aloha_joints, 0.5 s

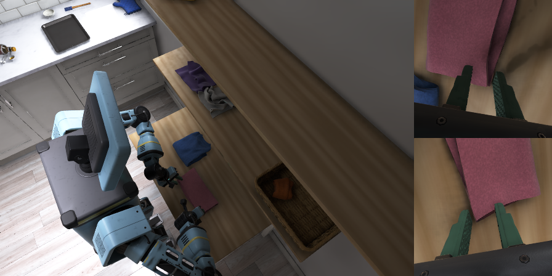R joints 68 61 -114 132 11 -57 7, 301 -221 835, 46 18 -87, 88 0 47, 32. L joints 64 18 -108 118 18 -83 19, 295 -1 831, 47 -17 -87, -88 0 -48, 28. Torso joints 516. Base. Camera 158 -553 2236, 26 43 -87, 85 -53 -1
[1.111, 0.316, -1.884, 2.060, 0.309, -1.448, 0.331, 0.26, 1.190, 1.067, -1.986, 2.309, 0.193, -0.991, 0.122, 0.29, 0.516, 0.000, 0.000, 0.000]

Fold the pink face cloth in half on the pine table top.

[1.155, 0.382, -1.824, 2.154, 0.438, -1.446, 0.341, 0.38, 1.220, 1.087, -1.952, 2.370, 0.299, -1.053, 0.254, 0.29, 0.517, 0.000, 0.000, 0.000]
